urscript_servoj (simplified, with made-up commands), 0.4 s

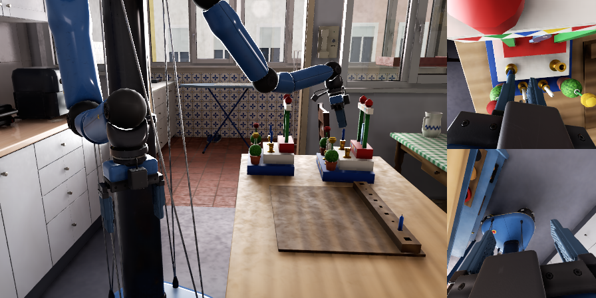R joints 0 8 101 0 -109 0, 480 -216 166, 0 0 -100, 0 -100 0, 94. L joints 82 32 69 12 -91 -49, 206 784 195, 23 14 -96, 53 -85 1, 23. Torso joints 830. Base. Camera 1123 -431 495, -80 54 -27, 56 83 0
right: servoj([0.0000, 0.1417, 1.7633, -0.0004, -1.9053, 0.0000])
right: rq_move(0)
left: servoj([1.4327, 0.5586, 1.2040, 0.2126, -1.5885, -0.8549])
left: rq_move(193)
set_torso([0.830])
set_base([0.000, 0.000, 0.0000])

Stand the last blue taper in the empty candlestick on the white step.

right: servoj([-0.0002, 0.1407, 1.7654, -0.0002, -1.9059, 0.0001])
left: servoj([1.2921, 0.3912, 1.4533, 0.2261, -1.6090, -0.7250])
left: rq_move(185)
set_base([0.000, 0.000, -0.0002])
